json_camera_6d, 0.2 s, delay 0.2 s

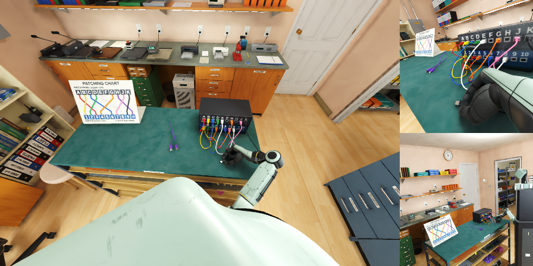R 155 162 799, -68 58 44, -23 -75 62, 6, tips 20 38 148, 21 75 150, 8 53 90, -14 49 80. Base. Head 59 52. Camera 1606, 0 -62 -79
{"arm": {"position": [0.155, 0.162, 0.799], "rotation": [-0.691, -0.323, -0.646, -0.234, -0.747, 0.623], "gripper": 0.006, "thumb": [0.020, 0.038, 0.148], "index": [0.021, 0.075, 0.150], "middle": [0.008, 0.053, 0.090], "ring": [-0.014, 0.049, 0.080]}, "base": [0.000, 0.000, 0.000], "head": [1.030, 0.907]}

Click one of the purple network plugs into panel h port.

{"arm": {"position": [0.155, 0.163, 0.799], "rotation": [-0.692, -0.323, -0.646, -0.234, -0.746, 0.624], "gripper": 0.000, "thumb": [0.019, 0.041, 0.149], "index": [0.022, 0.069, 0.150], "middle": [0.008, 0.053, 0.090], "ring": [-0.014, 0.049, 0.080]}, "base": [0.000, 0.000, 0.000], "head": [1.029, 0.907]}
